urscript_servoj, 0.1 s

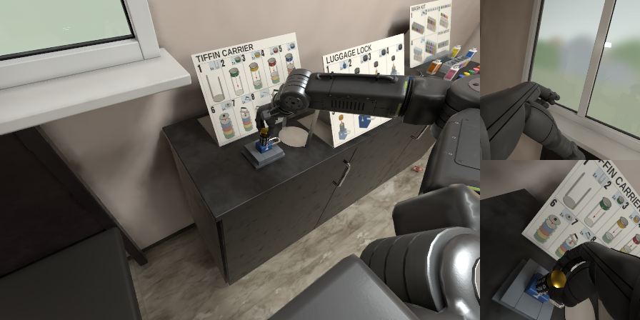R joints 110 76 -119 106 67 -52 45, 526 -387 102, -3 0 -100, 100 -10 -3, 22, tips 11 23 104, 20 57 105, 5 59 104, -8 33 52, -18 34 47. L joints 74 113 -13 131 90 -66 98, 339 359 528, 80 -39 -46, -57 -75 -34, 81, tips 13 10 103, 18 -89 104, 3 -89 105, -11 -90 102, -24 -88 86. Torso joints 679. Base. Head -32 46. Camera 120 -43 525, 59 -37 -72, -53 -85 0
servoj([1.9228, 1.3319, -2.0796, 1.8568, 1.1718, -0.9029, 0.7821]) # right
rq_move(186) # right
set_thumb([0.011, 0.023, 0.104]) # right
set_index([0.020, 0.057, 0.105]) # right
set_middle([0.005, 0.059, 0.104]) # right
set_ring([-0.008, 0.033, 0.052]) # right
set_little([-0.018, 0.034, 0.047]) # right
servoj([1.2976, 1.9781, -0.2218, 2.2785, 1.5664, -1.1467, 1.7132]) # left
rq_move(0) # left
set_thumb([0.013, 0.010, 0.103]) # left
set_index([0.018, -0.089, 0.104]) # left
set_middle([0.003, -0.089, 0.105]) # left
set_ring([-0.011, -0.090, 0.102]) # left
set_little([-0.024, -0.088, 0.086]) # left
set_torso([0.679])
set_base([0.000, 0.000, 0.0000])
set_head([-0.5575, 0.8043])

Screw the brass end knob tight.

servoj([1.8952, 1.1764, -2.0724, 1.8869, 0.9622, -1.3106, 1.5971]) # right
rq_move(233) # right
set_thumb([0.014, 0.038, 0.100]) # right
set_index([0.019, 0.046, 0.102]) # right
set_middle([0.005, 0.051, 0.102]) # right
set_ring([-0.008, 0.033, 0.050]) # right
set_little([-0.018, 0.034, 0.045]) # right
servoj([1.2968, 1.9776, -0.2208, 2.2779, 1.5665, -1.1470, 1.7129]) # left
set_base([0.000, 0.000, -0.0004])
set_head([-0.5563, 0.8038])
